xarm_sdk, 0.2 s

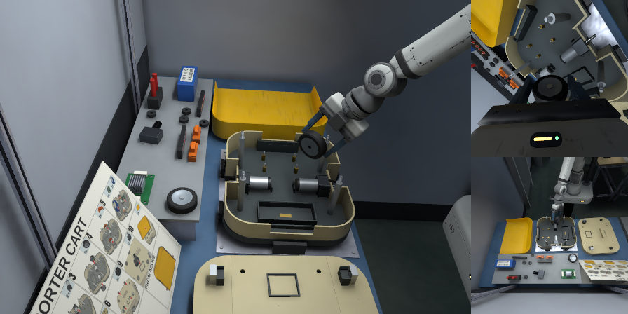R 519 -158 203, 48 -9 -87, -74 49 -46, 73. Base. Camera 644 647 769, 8 -77 -63, -99 -14 6
arm.set_servo_cartesian([518.6, -157.6, 203.2, -152.2, 9.7, -118.7])
arm.set_gripper_position(561)
base.move(0.0, 0.0, 0.0)

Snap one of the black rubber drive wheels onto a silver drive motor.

arm.set_servo_cartesian([481.5, -164.4, 188.4, -162.7, 17.4, -135.7])
arm.set_gripper_position(485)
base.move(0.1, 0.0, 0.0)
